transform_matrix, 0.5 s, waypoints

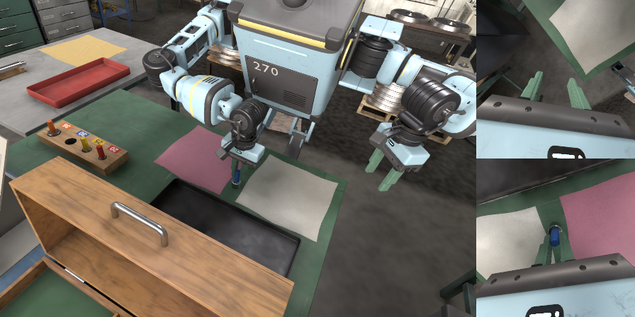R 447 42 51, 0 -1 -100, -1 -100 1, 16. L 398 378 197, 1 -1 -100, -79 -62 0, 50. Base. Camera 971 252 634, -68 -28 -68, -47 87 11
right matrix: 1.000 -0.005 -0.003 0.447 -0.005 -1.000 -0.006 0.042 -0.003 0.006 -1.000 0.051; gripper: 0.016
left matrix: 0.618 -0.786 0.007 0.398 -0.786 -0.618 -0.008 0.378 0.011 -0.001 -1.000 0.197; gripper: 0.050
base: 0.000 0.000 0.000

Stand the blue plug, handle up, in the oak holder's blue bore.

right matrix: 1.000 -0.006 -0.003 0.447 -0.006 -1.000 -0.006 0.040 -0.003 0.006 -1.000 0.088; gripper: 0.000
